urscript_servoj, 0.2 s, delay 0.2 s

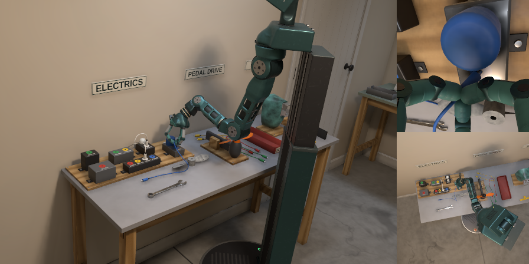R joints 42 11 97 44 -81 142, 446 -173 876, 14 28 -95, -98 -6 -16, 1, tips 0 -10 138, 6 3 134, -9 5 138. Torso joints 728. Base. Camera 356 1662 1773, -1 -91 -41, -100 -3 9
servoj([0.7412, 0.1902, 1.7014, 0.7682, -1.4089, 2.4861])
rq_move(254)
set_thumb([0.000, -0.010, 0.138])
set_index([0.006, 0.003, 0.134])
set_middle([-0.009, 0.005, 0.138])
set_torso([0.728])
set_base([0.000, 0.000, 0.0000])

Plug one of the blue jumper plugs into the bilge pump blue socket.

servoj([0.6911, 0.1895, 1.7546, 0.6232, -1.4221, 2.4973])
rq_move(255)
set_thumb([0.000, 0.000, 0.131])
set_index([-0.001, -0.001, 0.128])
set_middle([0.004, -0.002, 0.128])
set_base([0.000, 0.000, 0.0001])
